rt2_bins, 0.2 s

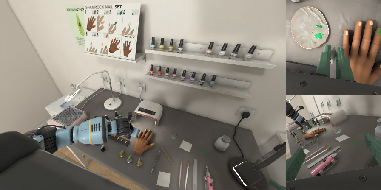R 345 -383 162, 57 82 -7, 81 -57 -9, 110. L 483 215 57, 46 -6 -89, -8 -100 2, 10. Base. Head 19 38. Camera 113 28 692, 75 26 -61, 32 -95 0

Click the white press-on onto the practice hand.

0 128 128 128 128 128 128 0 148 101 127 128 128 123 236 128 128 128 128 128
